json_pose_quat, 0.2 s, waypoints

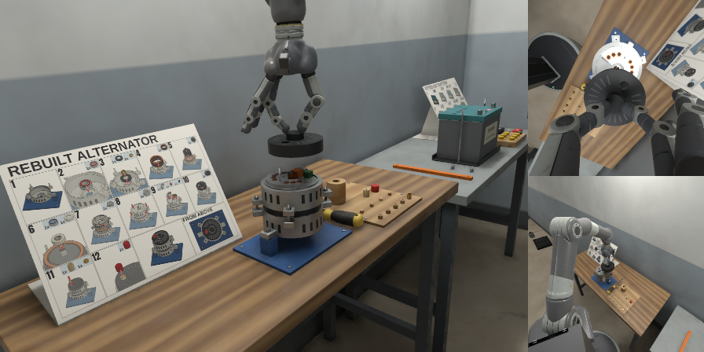R 512 -368 261, 0 0 -100, 80 -60 0, 15, tips 0 -20 176, 30 101 174, 0 19 179, -30 101 174. Base. Camera 900 428 433, -34 -88 -31, -92 38 -7
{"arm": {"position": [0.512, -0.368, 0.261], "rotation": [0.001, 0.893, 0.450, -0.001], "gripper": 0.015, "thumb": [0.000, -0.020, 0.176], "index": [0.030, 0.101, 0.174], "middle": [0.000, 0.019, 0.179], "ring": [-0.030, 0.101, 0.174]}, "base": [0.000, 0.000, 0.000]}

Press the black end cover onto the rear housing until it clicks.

{"arm": {"position": [0.545, -0.327, 0.266], "rotation": [0.000, 0.900, 0.436, 0.001], "gripper": 0.000, "thumb": [0.000, -0.010, 0.172], "middle": [0.000, 0.002, 0.172]}}
